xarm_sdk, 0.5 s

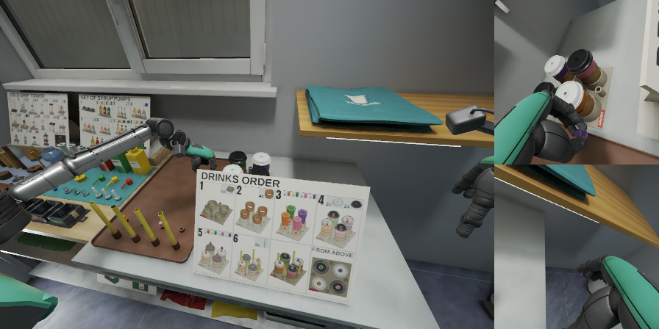R 426 -284 295, 0 0 -100, 89 -46 0, 96, tips 15 -12 123, 21 106 124, 4 106 125, -13 107 122, -28 104 102. L 542 301 155, -5 6 -100, -75 66 7, 4, tips 15 -37 124, 24 -56 125, 6 -57 125, -10 -41 57, -22 -41 51. Base. Camera 124 24 552, 77 23 -59, 27 -96 -2
right.set_servo_cartesian([425.8, -284.3, 295.0, 179.8, 0.0, 62.9])
right.set_gripper_position(850)
right.move_thumb(15.0, -12.0, 123.1)
right.move_index(21.1, 105.6, 124.2)
right.move_middle(4.0, 106.3, 125.3)
right.move_ring(-12.5, 106.7, 121.6)
right.move_little(-28.1, 104.4, 102.2)
left.set_servo_cartesian([541.7, 300.9, 155.0, 175.8, 0.8, -131.5])
left.set_gripper_position(38)
left.move_thumb(14.7, -37.1, 124.3)
left.move_index(24.1, -55.9, 125.2)
left.move_middle(5.7, -57.0, 125.4)
left.move_ring(-9.6, -41.5, 57.3)
left.move_little(-21.8, -41.5, 51.2)
base.move(0.0, 0.0, 0.0)

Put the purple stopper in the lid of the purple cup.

right.set_servo_cartesian([426.1, -284.4, 294.8, 179.9, 0.0, 62.9])
left.set_servo_cartesian([643.2, 237.6, 186.2, 178.6, 0.4, -111.5])
left.set_gripper_position(0)
left.move_thumb(16.6, -47.9, 121.0)
left.move_index(22.7, -50.9, 123.4)
left.move_middle(5.7, -51.1, 122.4)
left.move_ring(-10.3, -43.1, 55.6)
left.move_little(-21.5, -41.5, 50.9)
base.move(0.0, -0.1, 0.0)
